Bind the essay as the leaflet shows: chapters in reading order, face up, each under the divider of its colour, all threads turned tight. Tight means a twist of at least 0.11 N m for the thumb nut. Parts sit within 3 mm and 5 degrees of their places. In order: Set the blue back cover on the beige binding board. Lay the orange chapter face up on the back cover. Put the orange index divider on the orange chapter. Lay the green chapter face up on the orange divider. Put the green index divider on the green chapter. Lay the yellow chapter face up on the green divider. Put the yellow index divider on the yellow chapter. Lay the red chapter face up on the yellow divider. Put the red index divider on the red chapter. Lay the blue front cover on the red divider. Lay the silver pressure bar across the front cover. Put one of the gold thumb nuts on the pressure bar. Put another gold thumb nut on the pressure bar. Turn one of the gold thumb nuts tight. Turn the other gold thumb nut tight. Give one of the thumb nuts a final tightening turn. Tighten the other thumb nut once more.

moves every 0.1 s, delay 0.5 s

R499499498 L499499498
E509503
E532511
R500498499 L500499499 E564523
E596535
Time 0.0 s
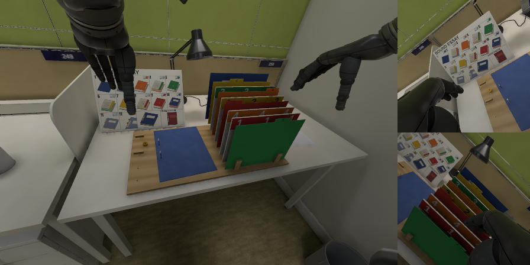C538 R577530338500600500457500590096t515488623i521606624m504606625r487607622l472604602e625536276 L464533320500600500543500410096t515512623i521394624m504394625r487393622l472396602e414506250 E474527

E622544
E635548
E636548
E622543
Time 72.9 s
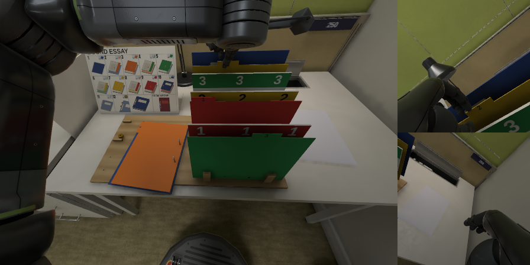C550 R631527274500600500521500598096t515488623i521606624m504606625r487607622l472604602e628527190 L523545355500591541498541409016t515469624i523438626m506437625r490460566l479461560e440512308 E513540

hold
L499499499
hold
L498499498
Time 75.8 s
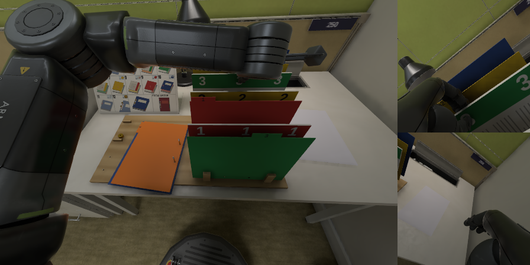C550 R631527274500600500521500598096t515488623i521606624m504606625r487607622l472604602e628527190 L528557353502592540496540408001t516460623i523444625m506443624r490460559l479460554e446518311 E513540

hold
Lr499499499l500499499
hold
L498498500499500500500
L497493501492500500500e500495498
L496487502485500500500
L495478503479500501500
L491475503477500501500t502484494i499509497r500499500
L481471503481500500500
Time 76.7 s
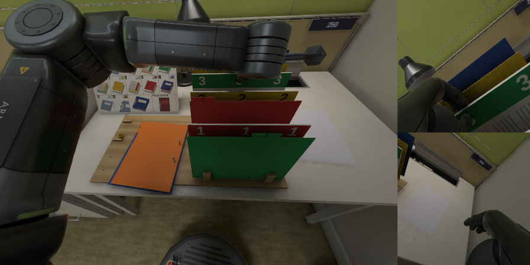C550 R630527274500600500521500598096t515488623i521606624m504606625r487607622l472604602e628527190 L527557353502592540496540408001t516460623i523444625m506443624r490458556l478458551e446518311 E513540

L469473503487501500500
L453478503493501500500e467493496
L440484503
L432491503t501483493m499506498
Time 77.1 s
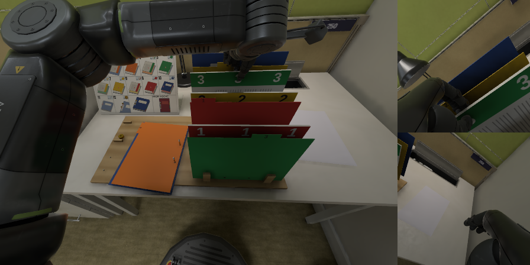C550 R631527274500600500521500598096t515488623i521606624m504606625r487607622l472604602e628528190 L526552354500599516496516401001t515460623i523445625m506445624r490457556l478458551e446517310 E513540

L430496503
L427499504e441512485
L428498503e444511480
L429497502e450512478
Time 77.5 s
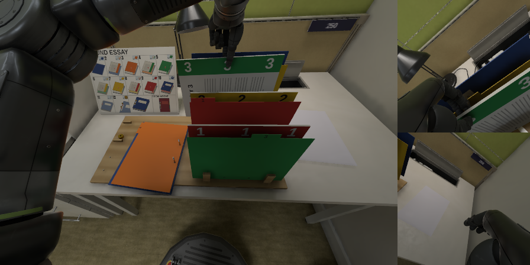C550 R630527274500600500521500598096t515488623i521606624m504606625r487607622l472604602e627528190 L510542354500600499496499400000t516461623i524446625m506445624r490457556l478458551e431514308 E513540

L430498502499499500500e454515477
L439500501497496499500e465514480
L449501498495493497500e473510482
L464503494491488493500
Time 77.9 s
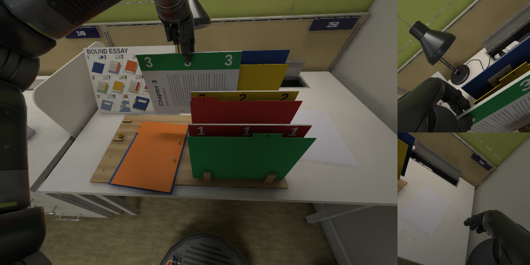C550 R631526273500600500521500598096t515488623i521606624m504606625r487607622l472604602e628527190 L477541356501600500496500400000t515461623i524446625m506445624r490457556l478458551e407519302 E513540

L477504490488483490500
L486507487486480489500
L489507487485479489500
L490507486485479488500
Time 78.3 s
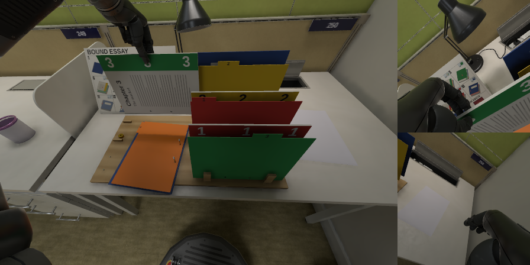C550 R631526274500600500521500598096t515488623i521606624m504606625r487607622l472604602e628528190 L451542356503600496501496400000t515461623i524446625m506445624r490457556l478458551e390525293 E513540

L489508486485479488500
L489508485485479488500t502482493i498508497m500506497
L489508485485480488500
L489507485485480488500
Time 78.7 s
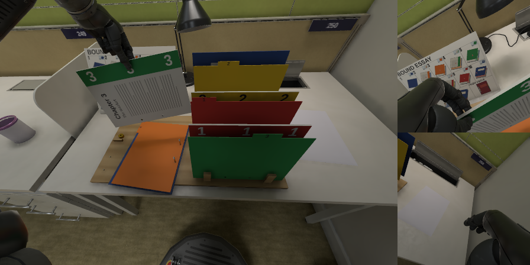C550 R631527274500600500521500598096t515488623i521606624m504606625r487607622l472604602e628528190 L445544352520596482522478405000t515461623i524446625m506445624r490457556l478458551e387528290 E513540

L489508485485479488500
L490509484485479488500
L490509484485480487500t503480492m500504499
L490508483485480487500
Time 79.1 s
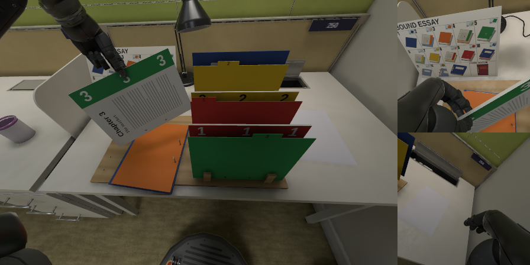C550 R631527274500600500521500598096t515488623i521606624m504606625r487607622l472604602e628528190 L442548345544586472543453423000t515461624i524446625m506445624r490457556l478458551e383532287 E513540

L490509483485480488500
L491511485485481488500
L492516487487484487500
L493525490490489486500
